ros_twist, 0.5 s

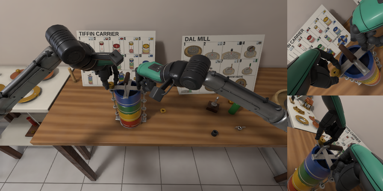R 472 12 212, 25 26 -93, 66 66 36, 0, tips 21 44 80, 17 51 125, 6 44 74, -10 40 66, -22 38 60. L 480 118 220, 1 -1 -100, -97 26 -1, 3, tips 6 -35 125, 26 -63 125, 6 -43 70, -9 -41 62, -22 -40 56. Base. Head 0 42. Camera 109 0 543, 70 0 -72, 0 -100 0

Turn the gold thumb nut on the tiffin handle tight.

right_twist: {linear: {x: 0.000, y: 0.000, z: 0.000}, angular: {x: 0.00, y: 0.00, z: 0.00}}
right_gripper: {position: 0.000}
right_thumb: {thumb_x: 0.000, thumb_y: 0.000, thumb_z: 0.000}
right_index: {index_x: 0.000, index_y: 0.000, index_z: 0.000}
right_middle: {middle_x: 0.000, middle_y: 0.000, middle_z: 0.000}
right_ring: {ring_x: 0.000, ring_y: 0.000, ring_z: 0.000}
right_little: {little_x: 0.000, little_y: 0.000, little_z: 0.000}
left_twist: {linear: {x: 0.000, y: 0.000, z: 0.000}, angular: {x: 0.00, y: 0.00, z: 0.00}}
left_gripper: {position: 0.006}
left_thumb: {thumb_x: -0.015, thumb_y: 0.030, thumb_z: 0.002}
left_index: {index_x: 0.010, index_y: -0.029, index_z: 0.005}
left_middle: {middle_x: 0.000, middle_y: 0.000, middle_z: 0.000}
left_ring: {ring_x: 0.000, ring_y: 0.000, ring_z: 0.000}
left_little: {little_x: 0.000, little_y: 0.000, little_z: 0.000}
cmd_vel: {linear: {x: 0.000, y: 0.000}, angular: {z: 0.000}}
head: {pan: 0.00, tilt: 0.00}
